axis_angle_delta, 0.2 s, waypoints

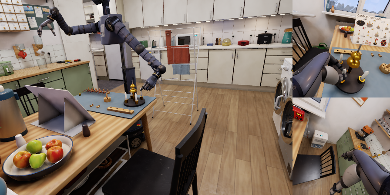R 607 -59 1314, 0 0 -100, 100 1 0, 96, tips 15 -12 123, 21 106 124, 4 106 125, -13 107 122, -28 104 102. L 86 672 864, 53 -46 -71, -67 -74 -1, 1, tips 16 -35 125, 16 -57 126, 7 -44 67, -10 -42 60, -22 -40 54. Base. Camera 681 1790 1270, -46 -82 -35, -86 51 -7

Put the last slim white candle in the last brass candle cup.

right position: 0.0 0.0 0.0; rotation: -0.08 -0.17 -0.98 0.5
left position: 0.0 0.0 -1.4; rotation: 0.42 0.79 -0.44 0.1; gripper: 0.0; thumb: 0.1 -0.6 -0.2; index: 0.1 0.7 -0.2; middle: 0.0 0.0 0.0; ring: 0.0 0.0 0.0; little: 0.1 -0.1 -0.1
base: 0.0 0.0 0.1
